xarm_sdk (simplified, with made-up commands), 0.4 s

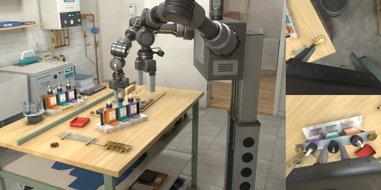R 564 -96 149, 0 0 -100, 77 64 0, 33. L 420 292 335, 0 0 -100, -39 92 0, 110. Base. Camera 454 1598 709, -1 -95 -30, -100 2 -3
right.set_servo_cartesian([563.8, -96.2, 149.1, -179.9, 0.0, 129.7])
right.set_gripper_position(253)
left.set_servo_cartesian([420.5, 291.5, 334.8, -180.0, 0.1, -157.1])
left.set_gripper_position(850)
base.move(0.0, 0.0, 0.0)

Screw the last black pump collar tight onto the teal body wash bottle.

right.set_servo_cartesian([563.7, -96.9, 144.6, -180.0, 0.1, 129.7])
right.set_gripper_position(1)
left.set_servo_cartesian([420.1, 291.6, 334.9, -180.0, 0.1, -157.1])
